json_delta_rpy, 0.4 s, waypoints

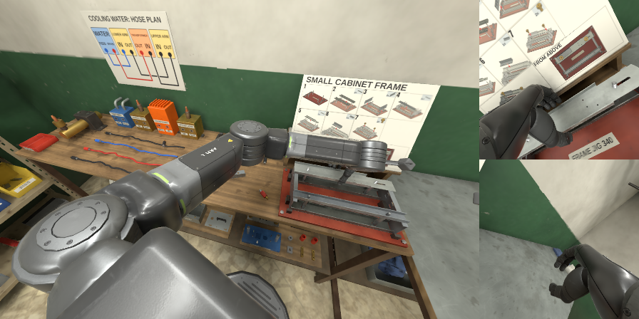R 501 -410 237, 34 -42 -84, 75 -42 51, 33, tips 15 23 124, 24 70 125, 7 71 125, -10 40 66, -22 39 60. L 590 -51 99, 4 -4 -100, -95 -32 -3, 64, tips 15 -7 125, 21 -86 126, 4 -86 126, -12 -87 122, -27 -89 109. Base. Head 34 46. Camera 66 43 578, 56 40 -72, 56 -83 -1

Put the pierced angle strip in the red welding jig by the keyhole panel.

{"right": {"position": {"x": -0.1, "y": -0.1, "z": 0.1}, "thumb": {"thumb_x": 0.2, "thumb_y": 0.4, "thumb_z": 0.0}, "middle": {"middle_x": 0.0, "middle_y": -0.5, "middle_z": 0.3}, "ring": {"ring_x": -0.1, "ring_y": 0.5, "ring_z": -0.5}, "little": {"little_x": 0.2, "little_y": -0.1, "little_z": 0.0}}, "left": {"position": {"x": -6.0, "y": 0.4, "z": 21.0}, "thumb": {"thumb_x": 0.0, "thumb_y": -1.0, "thumb_z": 0.0}, "index": {"index_x": 0.0, "index_y": -0.2, "index_z": 0.0}, "middle": {"middle_x": 0.0, "middle_y": -0.3, "middle_z": 0.0}, "ring": {"ring_x": 0.0, "ring_y": -0.2, "ring_z": 0.0}, "little": {"little_x": -0.1, "little_y": -0.5, "little_z": 0.0}}, "base": {"forward": 0.0, "left": -0.1, "turn_left": 0.0}}
